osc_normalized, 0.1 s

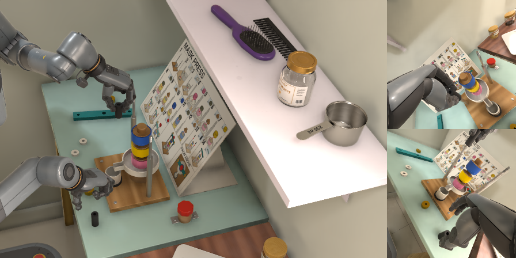R 308 -139 81, 0 0 -100, 91 42 0, 69, tips 16 4 124, 27 89 125, 6 89 125, -13 40 67. L 425 19 253, 0 0 -100, -99 10 0, 11, tips 17 -32 124, 25 -60 125, 6 -59 124, -14 -43 56. Base. Camera 139 -1202 1350, 29 67 -68, 94 -32 8

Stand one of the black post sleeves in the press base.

[0.000, 0.000, 0.000, 0.000, 0.000, 0.000, -0.43, 0.000, 0.000, 0.000, 0.000, 0.000, 0.000, 0.000, 0.000, 0.000, 0.000, 0.000, 0.000, 0.078, 0.052, 0.089, 0.001, -0.005, -0.025, 1.00, 0.001, 0.006, 0.000, 0.000, 0.000, 0.000, 0.000, 0.000, 0.000, 0.000, 0.000, 0.000, 0.000, 0.000, 0.000]
